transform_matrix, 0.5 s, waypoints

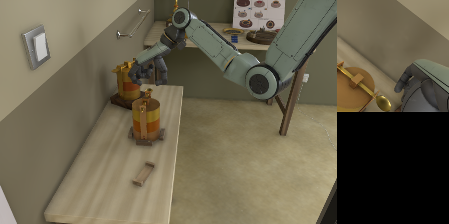R 611 -85 160, -1 4 -100, 90 43 1, 28, tips 22 24 130, 22 89 131, 8 53 89, -14 48 80. Camera 161 703 600, 36 -77 -52, -90 -43 1
matrix: -0.426 0.904 -0.012 0.611 0.904 0.427 0.038 -0.085 0.040 0.005 -0.999 0.160; gripper: 0.028; thumb: 0.022 0.024 0.130; index: 0.022 0.089 0.131; middle: 0.008 0.053 0.089; ring: -0.014 0.048 0.080

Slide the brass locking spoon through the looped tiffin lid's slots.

matrix: -0.426 0.905 -0.011 0.635 0.904 0.426 0.037 -0.152 0.039 0.006 -0.999 0.189; gripper: 0.030; thumb: 0.021 0.022 0.130; index: 0.022 0.090 0.131; ring: -0.014 0.048 0.079
